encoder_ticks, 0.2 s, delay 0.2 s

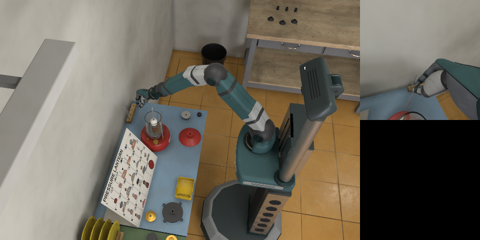R joints 19 41 97 -2 33, 695 -187 273, 28 25 -93, 71 -71 2, 0, tips 15 37 125, 16 54 126, 6 44 69. Torso joints 785. Base. Camera 280 920 1763, 10 -57 -81, -99 -16 0
2266,2520,3151,2027,2427,0,15,37,125,16,54,126,6,44,69,785,0,0,2048

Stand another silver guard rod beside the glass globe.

2255,2501,3181,2022,2426,0,15,41,123,17,50,125,6,44,70,785,0,0,2048
